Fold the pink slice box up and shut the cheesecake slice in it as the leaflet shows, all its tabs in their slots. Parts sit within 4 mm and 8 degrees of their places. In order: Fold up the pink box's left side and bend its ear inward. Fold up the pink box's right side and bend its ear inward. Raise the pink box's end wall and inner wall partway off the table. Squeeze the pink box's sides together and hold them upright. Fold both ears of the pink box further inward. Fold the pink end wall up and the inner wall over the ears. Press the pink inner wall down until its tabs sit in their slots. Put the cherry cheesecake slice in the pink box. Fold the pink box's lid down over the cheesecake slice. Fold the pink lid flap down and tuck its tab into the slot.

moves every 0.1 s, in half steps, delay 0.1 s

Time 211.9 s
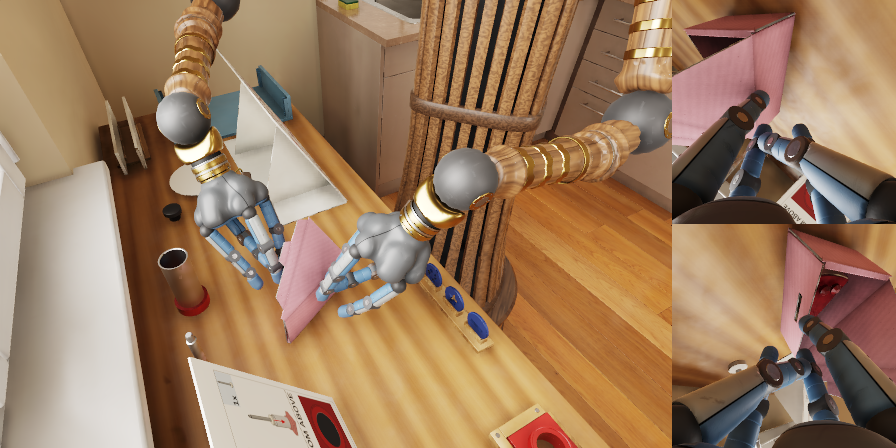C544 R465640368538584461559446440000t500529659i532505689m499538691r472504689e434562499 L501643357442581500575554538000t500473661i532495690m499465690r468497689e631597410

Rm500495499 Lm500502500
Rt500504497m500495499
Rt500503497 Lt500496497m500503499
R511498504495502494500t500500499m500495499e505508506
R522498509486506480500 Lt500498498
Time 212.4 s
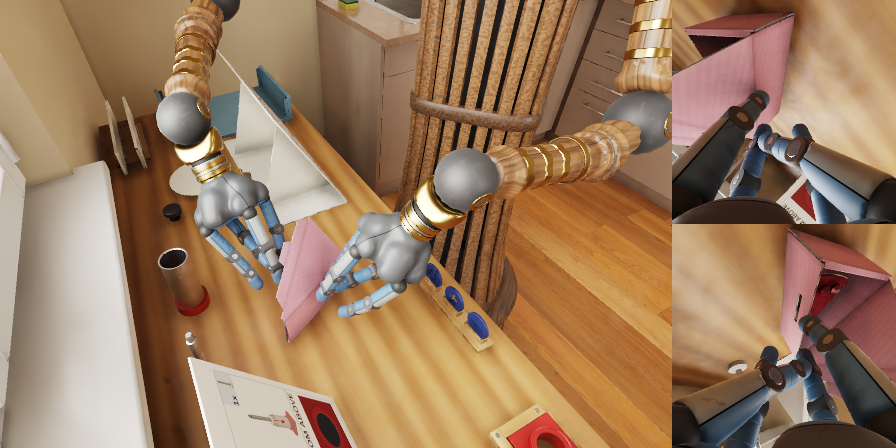C544 R465640368538584460558445440000t500529659i532505689m499538691r472504689e435563500 L501643357442581500575554538000t500472661i532495690m499464690r468497689e631597410

R531502509485506479500t500498502m500495498 Lt500500499m500502500
R533510503490502489500t500496504 Lt500499499
R530518496t500502498 Lt500499499m500502500
R526526494t500503498m500499500 Lt500499499m500504499
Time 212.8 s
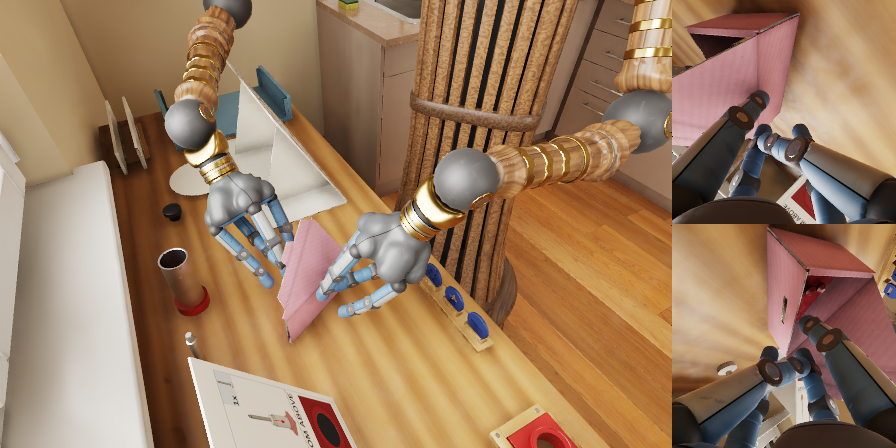C544 R471642369546575452550434444000t500526661i532505689m499534689r472504689e440570505 L501643357442581500575554538000t500473661i532495690m499463691r468497689e631597410

R520528495t500505495m500499500 Lt500498498
R513524498t500503497 Lt500499499
R507518501t500500499m500499500
R504512503t500498502
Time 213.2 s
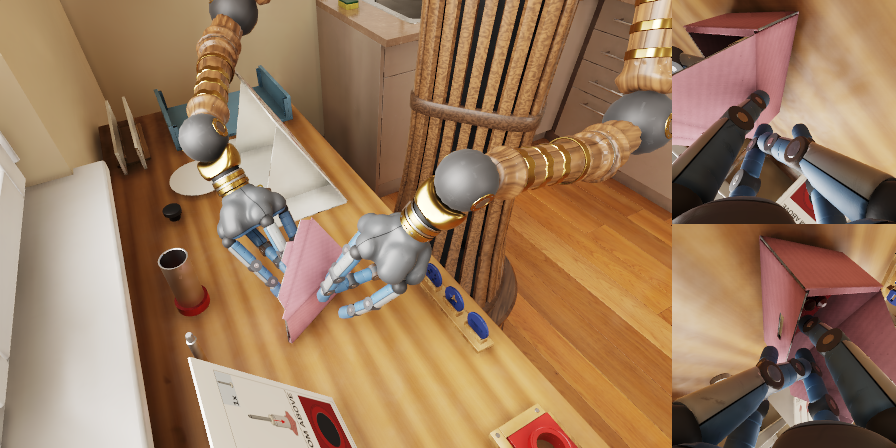C544 R475648368546575453550434444000t500529659i532505689m499536690r472504689e442573504 L501643356442581500575554538000t500473661i532495690m499465690r468497689e631597410

R501506502t500498502 L503498501
R499502503t500498502i501497500
R497500504t500501499m500498500e496494496
R496500506t500500501i501495501 Lm500502499
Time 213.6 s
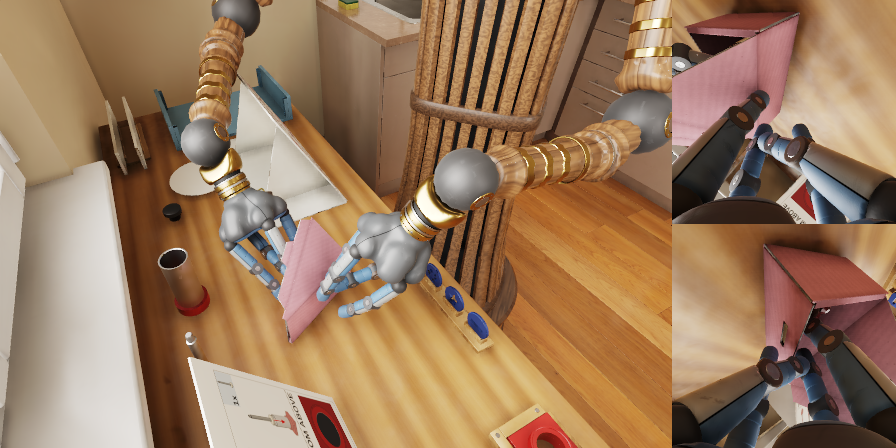C544 R474649368546575453550434444000t500526662i532508689m499536690r472504689e442573504 L501643357442581500575554538000t500473661i532495690m499465690r468497689e631597409

R496500506t500501499 Lt500500499
R499500507i500494500m500496499
R498498505t500502498i501494500 Lt500496496
Rt500501499i501494500 Lt500497498m500502500
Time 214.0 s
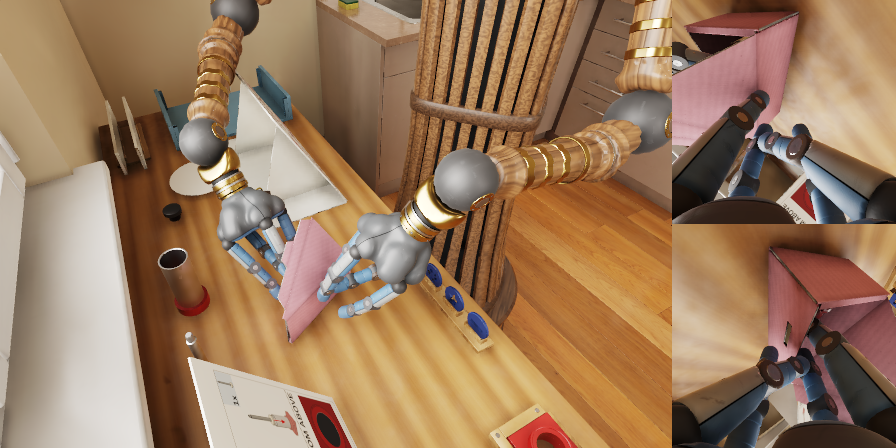C544 R473649369546575452550434444000t500527661i532507689m499535690r472503689e442572505 L501643357442581500575554538000t500473661i532495690m499466689r468497689e631597409

R501496502t500501500 Lt500496498
R504490503t500501499i500495500
R504480503 Lt500498498m500502500
R501472502t500503497i500501500 Lt500501500
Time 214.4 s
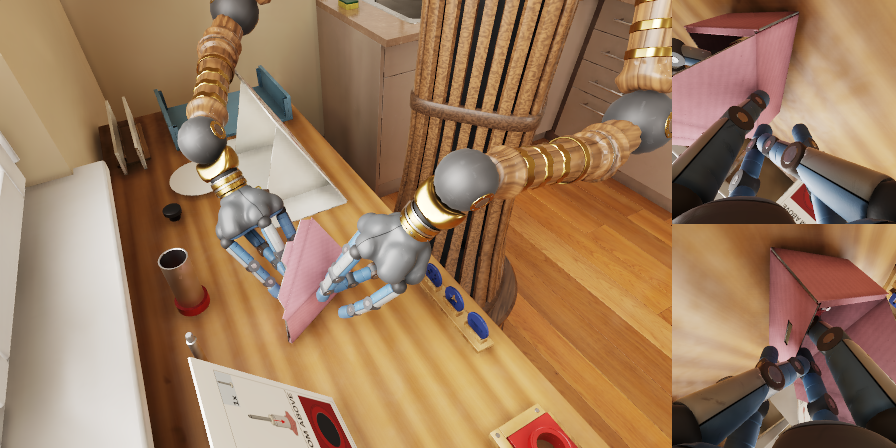C544 R473648370546575453550434444000t500527661i532502689m499535690r472503689e441572505 L501643356442581500575554538000t500471660i532495690m499464690r468497689e631597409

R493466504t500501499i500503500 Lt500499499m500502500
R485464505t500504497i500503500 Lt500499499m500504499
R473468509t500501499m500498500 Lt500499499m500505499
R462474514t500502498e483480506 Lt500498498
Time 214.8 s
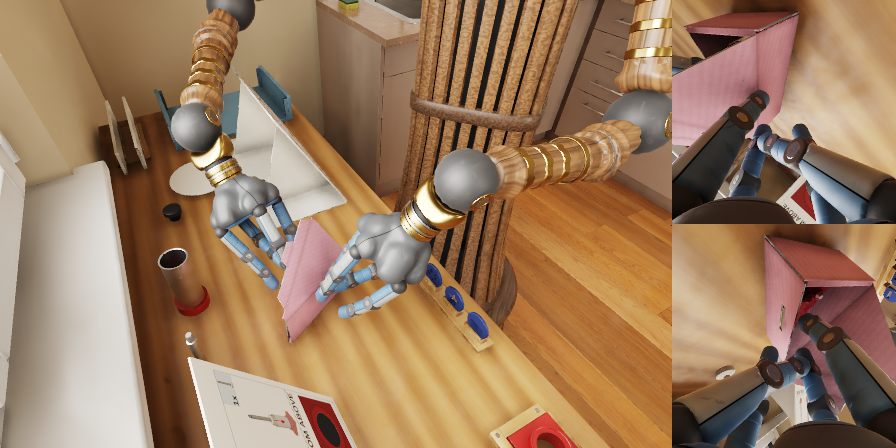C544 R470641370545575453550434444000t500528661i532504689m499535690r472504689e439569507 L501643357442581500575554538000t500472661i532495690m499464690r468497689e631597410

R463484516501494502500t500502498 Lt500499499m500503499
R473494518505482506500t500502499m500495499
R484502517508474512500
R485504519508472512500t500503497 Lm500502500
